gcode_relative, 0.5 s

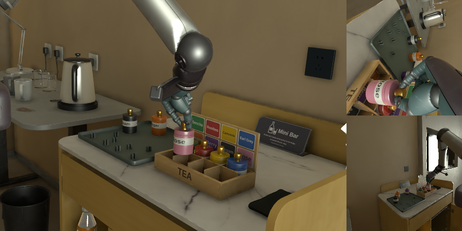R 527 -167 144, 50 -1 -87, 2 100 0, 4, tips 15 33 124, 17 61 126, 7 44 68, -10 40 60, -20 39 54. Base. Camera -142 -871 417, 65 72 -25, 75 -66 5

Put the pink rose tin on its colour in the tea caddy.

G91 G1 X10.6 Y-89.0 Z-5.2 A-0.4 B0.1 C-0.4 S0.0
